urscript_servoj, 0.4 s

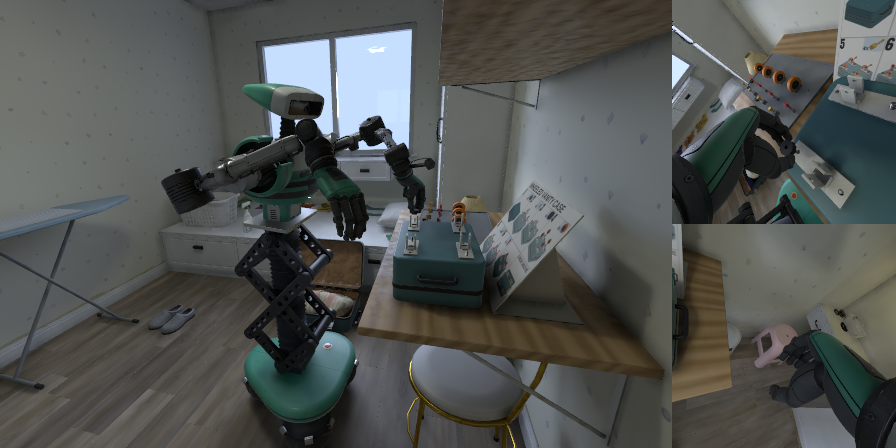R joints 132 98 -107 115 -114 87 -131, 422 -490 1116, 1 1 -100, 82 -57 0, 42, tips 15 18 125, 21 75 125, 4 76 125, -12 76 122, -28 78 109. L joints 114 -1 -110 74 91 -104 138, 504 -15 1037, 0 -2 -100, -35 -94 1, 18, tips 14 -30 124, 24 -64 125, 7 -62 126, -10 -43 56, -22 -42 51. Torso joints 287. Base. Camera 632 -1106 1336, -34 89 -30, 94 35 -4
servoj([2.3065, 1.7169, -1.8598, 2.0151, -1.9959, 1.5113, -2.2842]) # right
rq_move(143) # right
set_thumb([0.015, 0.018, 0.125]) # right
set_index([0.021, 0.075, 0.125]) # right
set_middle([0.004, 0.076, 0.125]) # right
set_ring([-0.012, 0.076, 0.122]) # right
set_little([-0.028, 0.078, 0.109]) # right
servoj([1.9893, -0.0239, -1.9175, 1.2849, 1.5860, -1.8230, 2.4118]) # left
rq_move(207) # left
set_thumb([0.014, -0.030, 0.124]) # left
set_index([0.024, -0.064, 0.125]) # left
set_middle([0.007, -0.062, 0.126]) # left
set_ring([-0.010, -0.043, 0.056]) # left
set_little([-0.022, -0.042, 0.051]) # left
set_torso([0.287])
set_base([0.000, 0.000, 0.0000])

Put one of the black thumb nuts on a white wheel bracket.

servoj([2.3061, 1.7166, -1.8604, 2.0144, -1.9961, 1.5103, -2.2844]) # right
set_thumb([0.015, 0.019, 0.124]) # right
servoj([1.9862, -0.0327, -1.9228, 1.2849, 1.5783, -1.8215, 2.4220]) # left
rq_move(248) # left
set_thumb([0.016, -0.039, 0.122]) # left
set_index([0.023, -0.059, 0.124]) # left
set_middle([0.007, -0.057, 0.124]) # left
set_ring([-0.011, -0.043, 0.056]) # left
set_little([-0.021, -0.041, 0.051]) # left
set_base([0.000, 0.000, 0.0005])
